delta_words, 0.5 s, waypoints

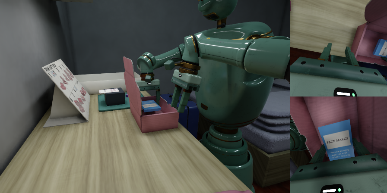R 16 295 802, 5 99 -13, -96 1 -26, 83. L 112 215 559, -25 97 -6, -28 -1 96, 44. Base. Camera 355, 0 30 95, 100 1 0

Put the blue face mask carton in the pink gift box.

R left 1 down 40 ccw 1 close 6 L left 1 tipaway 0 B500500500
